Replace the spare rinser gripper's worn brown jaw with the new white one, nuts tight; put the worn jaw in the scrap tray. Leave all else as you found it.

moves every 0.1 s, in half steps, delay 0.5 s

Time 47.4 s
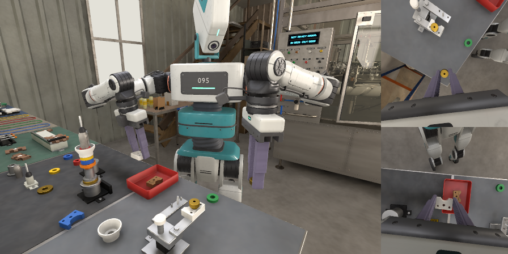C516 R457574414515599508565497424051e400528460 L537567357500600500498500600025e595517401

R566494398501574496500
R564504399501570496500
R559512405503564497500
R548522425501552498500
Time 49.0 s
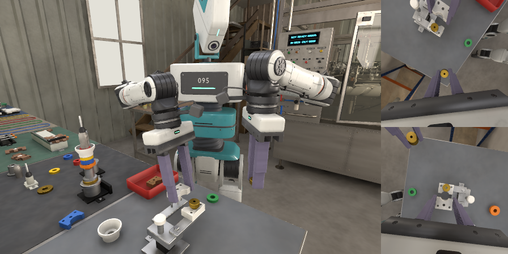C516 R493577359517598487438500421051e444523432 L537567357500600500498500600025e595517401

R500508500
hold
hold
R500504500
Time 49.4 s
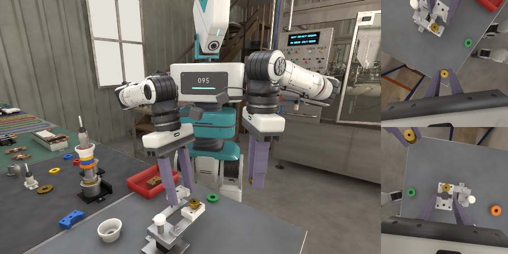C516 R493578359517598487437500422051e444523432 L537567357500600500498500600025e595517401

R500510500
R500514500
R500516500
R500514500
R500512500500500500510
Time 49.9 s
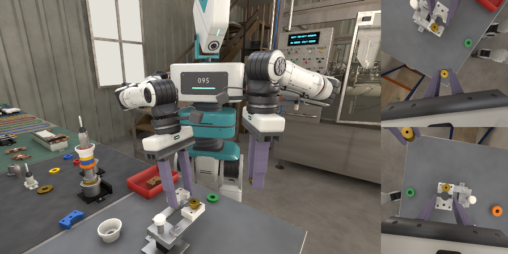C516 R493580359517598487437500422051e444524432 L537567357500600500498500600025e595517401

hold
hold
hold
hold
